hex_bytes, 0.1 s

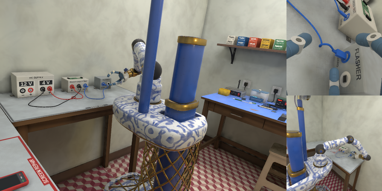R -208 340 1502, -77 35 -54, -62 -19 76, 74, tips 0 -46 146, 39 22 146, -39 23 147. Base. Camera 417, 3 27 96, 99 -12 0

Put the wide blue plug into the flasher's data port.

88F7A58027E8786829793800800800800800800800800800800800800
